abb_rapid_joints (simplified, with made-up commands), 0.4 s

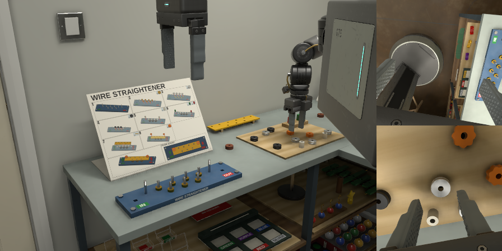R joints 84 125 -115 121 -62 -12 -46, 79 -607 73, 0 0 -100, -78 -62 0, 46. L joints 149 10 -127 106 -49 49 -145, 457 106 443, 0 -1 -100, 50 -87 0, 110. Torso joints 736. Base. Camera 396 734 554, 8 -94 -33, -100 -7 -3
T_ROB_R: MoveAbsJ [83.9,125.2,-114.6,121.0,-62.4,-11.5,-46.3], v10, fine, tool0;
T_ROB_R: g_MoveTo 45.9;
T_ROB_L: MoveAbsJ [149.3,9.9,-127.5,106.3,-49.0,49.4,-145.0], v10, fine, tool0;
T_ROB_L: g_MoveTo 110.0;
Set_torso [736.1];
Set_base [0.0,0.0,0.0];

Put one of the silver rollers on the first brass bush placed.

T_ROB_R: MoveAbsJ [84.4,125.1,-116.3,120.2,-61.3,-12.1,-47.1], v20, fine, tool0;
T_ROB_L: MoveAbsJ [149.3,9.8,-127.5,106.2,-49.0,49.4,-145.0], v10, fine, tool0;
